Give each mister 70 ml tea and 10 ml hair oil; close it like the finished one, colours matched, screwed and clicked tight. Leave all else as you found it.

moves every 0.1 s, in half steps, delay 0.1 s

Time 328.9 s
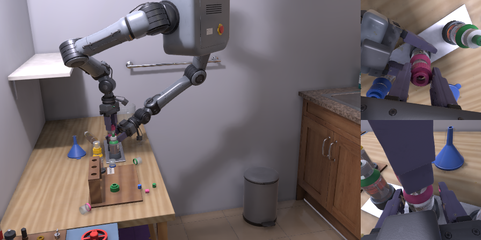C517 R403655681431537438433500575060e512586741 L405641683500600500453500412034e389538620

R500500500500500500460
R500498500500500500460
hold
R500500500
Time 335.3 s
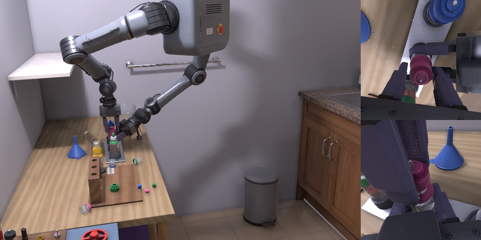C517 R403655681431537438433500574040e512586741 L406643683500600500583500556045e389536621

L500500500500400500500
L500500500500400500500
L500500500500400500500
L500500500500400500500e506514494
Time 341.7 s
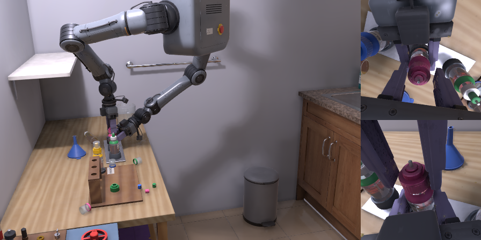C517 R403655681431537438433500574040e512586741 L406643683500600500554500416045e386525630

L501500502500400500500
L500500500500400500500
L500500500500400500500e504518486
L498502501500400500500
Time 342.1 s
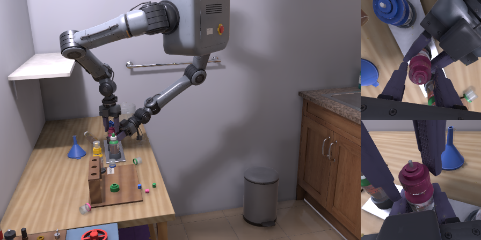C517 R403655681431537438433500574040e512586741 L406643683500600500599500486045e387531625

L498500501500400500500
L500500500500400500500
L501500502500400500500
L501500502500400500500
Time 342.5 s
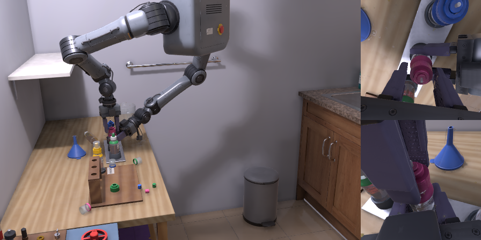C517 R403655681431537438433500574040e512586741 L405643683500600500581499559045e389537621

L500500500498400501500
L500500500498400501500
L500500500500400500500e507516492
L500500500500400500500
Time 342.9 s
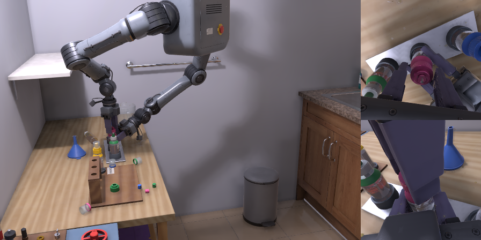C517 R403655681431537438433500574040e512586741 L405643683500600500527500596045e390541619

L500500500500400500500
L500502500500400500500
L500502500500404500500
L500500500500412500500
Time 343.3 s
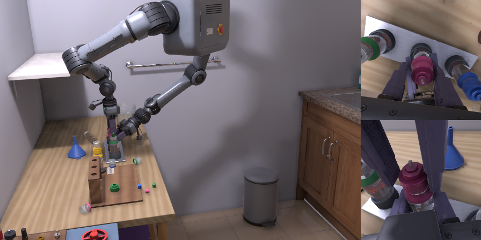C517 R403655681431537438433500574040e512586741 L405643683500600500445500583045e393546616

L500500500500428500500
L500500500500448500460
L501500502500474500460
L501500502500492500460
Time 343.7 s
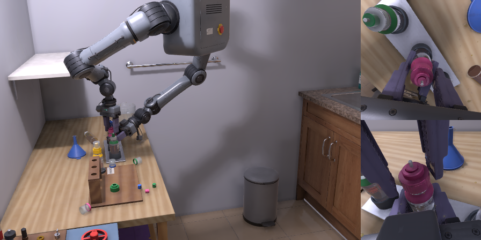C517 R403655681431537438433500574040e512586741 L405643683500600500413500550045e394548615

L499500503500500500460
hold
hold
hold
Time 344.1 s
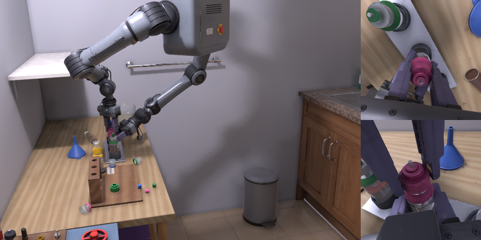C517 R403655681431537438433500574040e512586741 L405643683500600500412500547035e394549615

hold
hold
hold
L502500499500522500500e494490506
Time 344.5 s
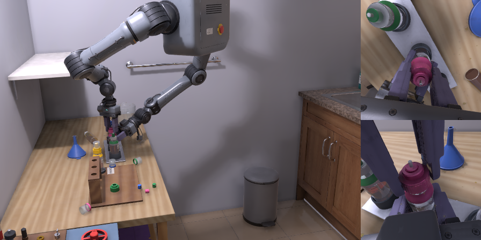C517 R403655681431537438433500574040e512586741 L405643683500600500412500547035e394549615

L502500499500548500500
L502500499499570498500
L502500499499586498500
L502500499500594500500
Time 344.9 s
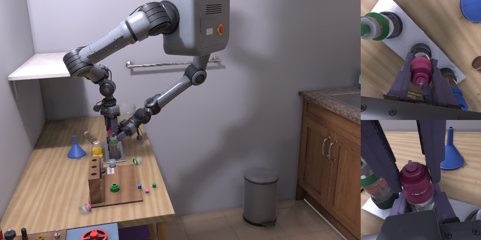C517 R403655681431537438433500574040e512586741 L405643683500600500437500578035e393545616

L503500498500598500500
L503500498500598500500
L502500499499598498500e490476515
L502500499499600498500
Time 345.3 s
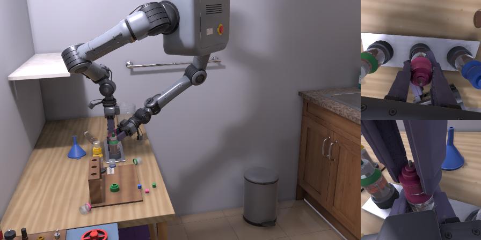C517 R403655680431537438433500574040e512586741 L405643683500600501496499600035e391543617

L502500499500600500500
L502500496500598500500
L502500496500598500500
L502500496500598500500e491474517
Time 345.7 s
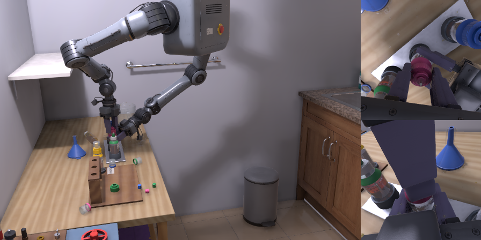C517 R403655680431537438433500574040e512586741 L405643683500600501572500570035e389537621

L501500497500598500500
L501500497500600500500
L501500497500600500500
L501500497500596500500
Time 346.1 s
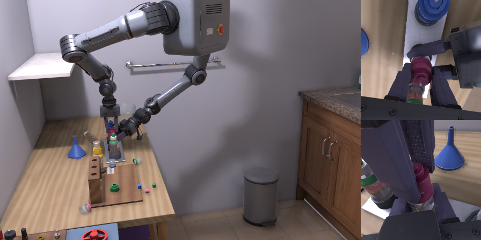C517 R403655680431538438433499574040e512586741 L405643683500600501600500502035e387532625

L501500497500590500500
L501500497500578500500
L502500495498566501500
L501500497498562501500
